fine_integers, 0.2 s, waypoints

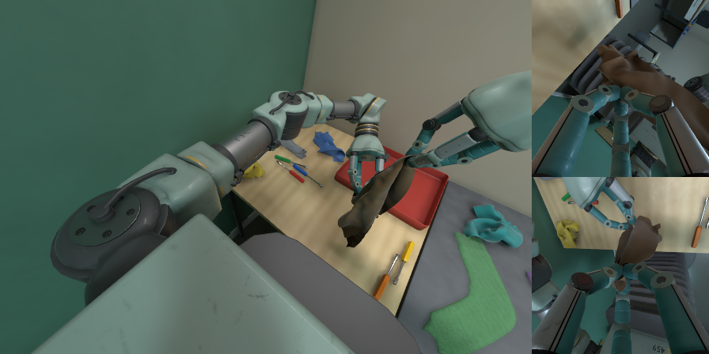R 433 -12 370, 3 37 -93, -66 -69 -30, 2, tips 0 -6 148, 7 7 148, -7 8 147. L 471 30 193, -76 -41 -50, 18 -88 43, 0, tips 0 6 148, 7 -3 148, -9 -4 149. Base. Camera 86 49 591, 49 41 -77, 64 -77 0
43339,-1245,37008,-25909,9784,1513,167,0,-597,14800,717,712,14811,-670,800,14676,47072,3006,19285,23698,-434,-11920,10,0,650,14755,684,-321,14848,-918,-420,14930,0,0,0

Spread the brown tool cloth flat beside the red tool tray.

43344,-1271,37010,-25920,9789,1507,0,0,809,14027,-766,-488,13815,560,-320,13811,47093,2998,19265,23708,-426,-11924,404,0,-632,14063,-934,587,13792,1121,614,13720,6,7,0
